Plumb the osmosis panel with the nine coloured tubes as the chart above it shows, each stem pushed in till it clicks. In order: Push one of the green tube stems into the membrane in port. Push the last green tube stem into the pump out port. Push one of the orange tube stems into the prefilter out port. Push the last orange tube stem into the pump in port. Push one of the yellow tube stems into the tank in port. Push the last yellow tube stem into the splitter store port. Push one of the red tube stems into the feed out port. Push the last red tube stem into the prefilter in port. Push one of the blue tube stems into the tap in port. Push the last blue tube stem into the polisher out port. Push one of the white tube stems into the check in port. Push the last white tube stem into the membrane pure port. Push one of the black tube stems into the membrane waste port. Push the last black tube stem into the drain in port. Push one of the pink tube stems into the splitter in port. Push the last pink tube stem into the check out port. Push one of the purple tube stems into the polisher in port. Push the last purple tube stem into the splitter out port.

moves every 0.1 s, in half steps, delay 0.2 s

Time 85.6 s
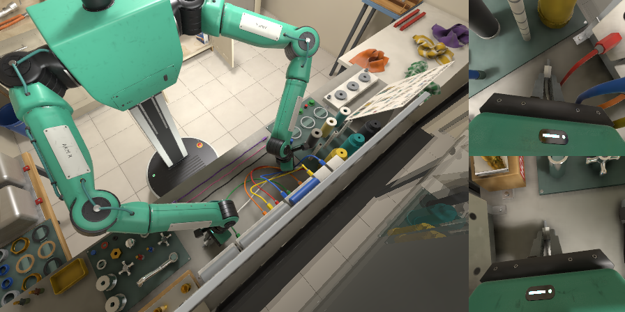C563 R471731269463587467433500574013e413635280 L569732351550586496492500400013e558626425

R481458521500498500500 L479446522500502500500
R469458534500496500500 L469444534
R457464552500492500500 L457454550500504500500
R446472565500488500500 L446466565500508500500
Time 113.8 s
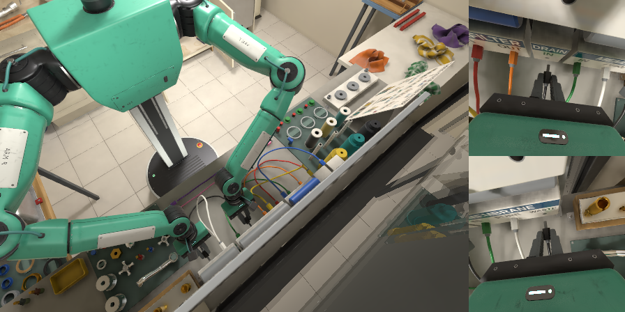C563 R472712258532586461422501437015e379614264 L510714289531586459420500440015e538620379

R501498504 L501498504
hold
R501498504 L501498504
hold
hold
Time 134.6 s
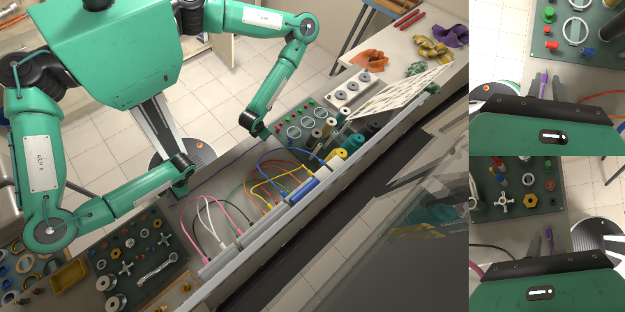C563 R432720309461586469437500578024e389637270 L536722391540587530560500420024e559625442

R499506502500500498500
R498498500 L498498500500500500500
hold
hold
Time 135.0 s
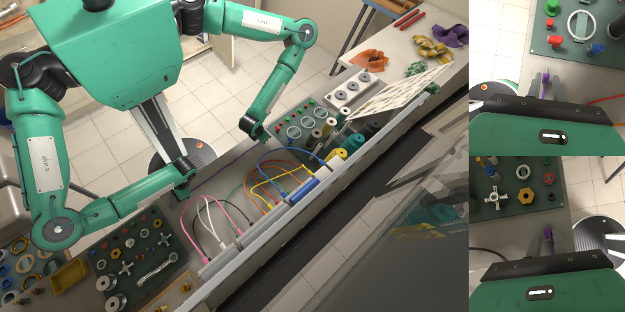C563 R432724309461587469438500579024e389641272 L536726392540587530561500421024e559628440

hold
L496498499
R496498499 L495496497
hold
hold
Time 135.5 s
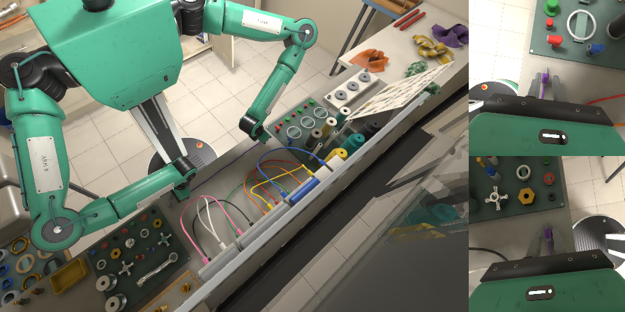C563 R432724309461587469438500579024e389640272 L536726391540587530561500421024e559628439

hold
R498516500 L496514501
R500532500500502500500 L496530501
R500534500 L496532501500498500500
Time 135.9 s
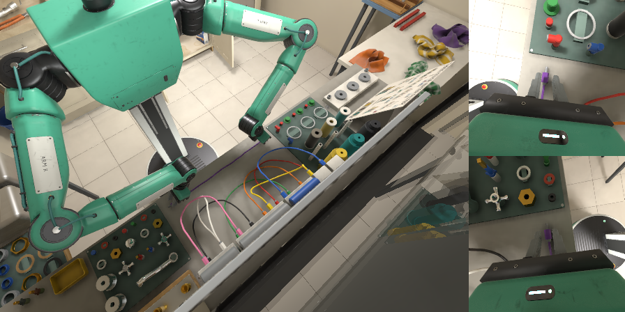C563 R432724308461587469438500579024e389640271 L536726391540587530561500421024e559628439

R498526500 L496526501
R497514503
L496502501
L498498500
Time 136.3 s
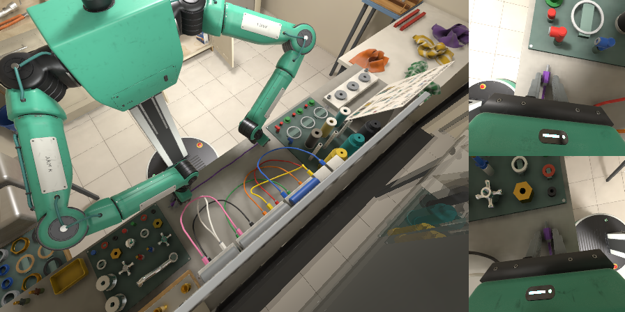C563 R432731308460587469439500579024e389644273 L536732391539587531561500421024e558631437

hold
R498498500500500500476 L498498500500500500476
hold
L498498500
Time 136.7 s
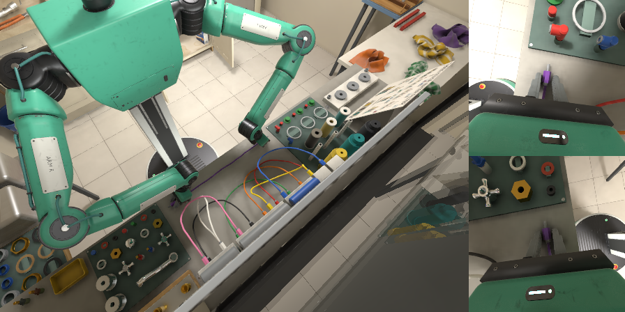C563 R432731309460587469439500579024e390644273 L536733391539587530561500421024e558632437

hold
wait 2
R500480500 L496476501
R500460500 L496450501
R500440502500498500500 L496430499500502500500
